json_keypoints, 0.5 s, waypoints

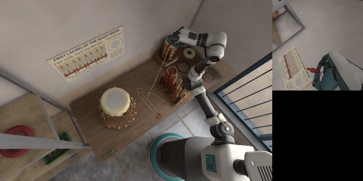R 385 -571 822, 63 -27 -73, 76 2 65, 2, tips 17 34 106, 19 58 108, 6 44 64, -10 43 56, -22 42 51. Base. Camera 529 -37 1405, 1 -38 -92, -99 -10 3
{"arm": {"points": [309.3, -538.2, 909.5, 376.6, -570.8, 815.0, 393.3, -570.4, 829.3], "thumb": [17.3, 34.0, 106.1], "index": [18.6, 57.8, 108.2], "middle": [6.5, 44.4, 63.6], "ring": [-10.2, 42.9, 56.0], "little": [-21.9, 42.0, 50.8]}, "base": [0.0, 0.0, 0.000]}

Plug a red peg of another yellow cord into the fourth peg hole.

{"arm": {"points": [300.3, -530.6, 966.7, 385.5, -573.5, 893.2, 396.5, -575.4, 909.8], "thumb": [18.3, 41.0, 103.1], "index": [19.6, 50.7, 104.2], "middle": [6.5, 45.4, 62.6], "ring": [-10.3, 43.0, 55.6], "little": [-21.3, 41.0, 51.6]}, "base": [0.1, -0.1, -0.001]}
